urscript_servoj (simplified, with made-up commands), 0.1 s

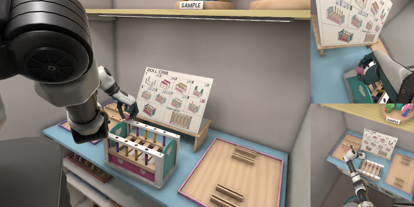R joints 35 7 64 -32 -102 92, 511 -391 179, 0 0 -100, -20 -98 0, 22, tips 13 27 124, 24 64 126, 6 64 125, -10 42 56, -22 42 51. Torso joints 440. Base. Camera -291 -217 601, 85 -33 -40, -35 -94 3
servoj([0.6028, 0.1139, 1.1234, -0.5557, -1.7841, 1.6012])
rq_move(198)
set_thumb([0.013, 0.027, 0.124])
set_index([0.024, 0.064, 0.126])
set_middle([0.006, 0.064, 0.125])
set_ring([-0.010, 0.042, 0.056])
set_little([-0.022, 0.042, 0.051])
set_torso([0.440])
set_base([0.000, 0.000, 0.0000])

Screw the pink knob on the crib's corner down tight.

servoj([0.5281, 0.1212, 1.2442, -0.5460, -1.6933, 1.3978])
rq_move(179)
set_thumb([0.014, 0.024, 0.124])
set_index([0.024, 0.068, 0.126])
set_middle([0.006, 0.068, 0.125])
set_ring([-0.011, 0.042, 0.057])
set_little([-0.021, 0.042, 0.051])
set_base([0.000, 0.000, -0.0002])
